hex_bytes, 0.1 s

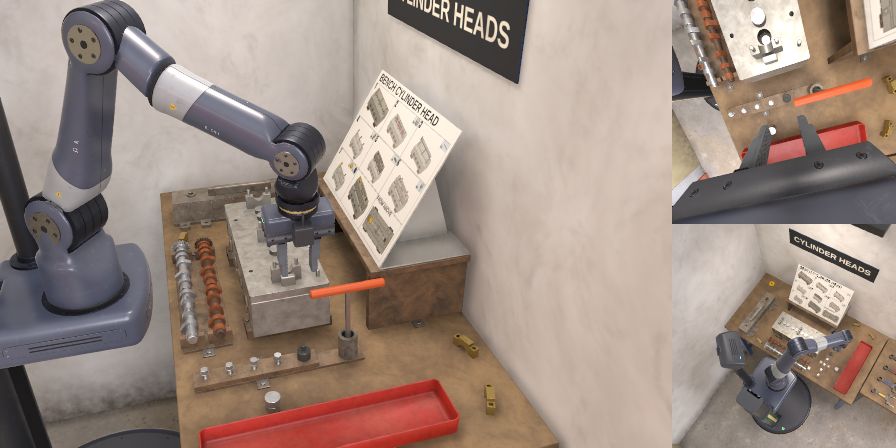R -71 579 883, -4 99 14, 96 0 28, 40. Base. Camera 793, -1 49 87, 100 1 0

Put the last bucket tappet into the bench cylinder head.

80C8007FF800800800A2B80668E800
